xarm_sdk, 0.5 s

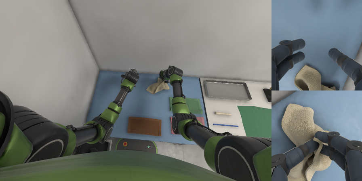R 655 -187 889, 22 -21 -95, -42 -90 10, 0, tips 0 -5 141, 12 5 144, -12 7 144. L 596 76 915, 14 0 -99, 99 5 14, 37, tips 0 28 145, 12 -26 147, -12 -27 147. Base. Head 6 63. Camera 98 6 1752, 45 5 -89, 10 -99 0
right.set_servo_cartesian([654.7, -187.4, 889.2, 174.1, -16.7, -23.4])
right.set_gripper_position(0)
right.move_thumb(0.0, -4.9, 141.1)
right.move_index(11.5, 5.4, 143.6)
right.move_middle(-11.5, 7.1, 144.3)
left.set_servo_cartesian([595.7, 76.3, 915.2, 172.1, 0.2, 92.8])
left.set_gripper_position(251)
left.move_thumb(0.0, 27.7, 145.3)
left.move_index(11.5, -26.5, 146.7)
left.move_middle(-11.5, -26.6, 146.7)
base.move(0.0, 0.0, 0.0)
head.move(5.8, 63.0)

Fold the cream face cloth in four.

right.set_servo_cartesian([642.7, -216.3, 897.1, 186.3, -12.2, -46.4])
right.move_thumb(0.0, 15.7, 128.3)
right.move_index(11.5, -11.5, 134.8)
right.move_middle(-11.5, -11.7, 134.6)
left.set_servo_cartesian([567.0, 26.6, 909.6, 175.2, 0.3, 91.8])
left.set_gripper_position(252)
left.move_thumb(0.0, 27.7, 145.6)
left.move_index(11.5, -26.9, 146.8)
left.move_middle(-11.5, -26.6, 146.5)
head.move(5.9, 63.0)
